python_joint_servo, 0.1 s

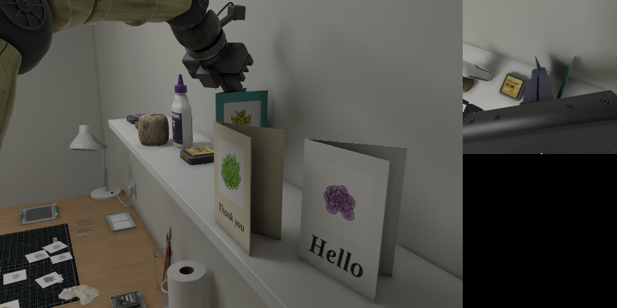R joints -62 32 -28 61 8 46 9, 560 474 1497, 60 36 -72, 52 -86 0, 1. Torso joints 897. Camera 217 -221 1604, 41 87 -27, 90 -43 0
arm.servo_j([-1.077, 0.555, -0.488, 1.065, 0.144, 0.811, 0.153])
arm.gripper.move(0.001)
torso.move(0.897)

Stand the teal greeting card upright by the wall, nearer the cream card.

arm.servo_j([-1.079, 0.555, -0.491, 1.065, 0.142, 0.813, 0.157])
arm.gripper.move(0.004)
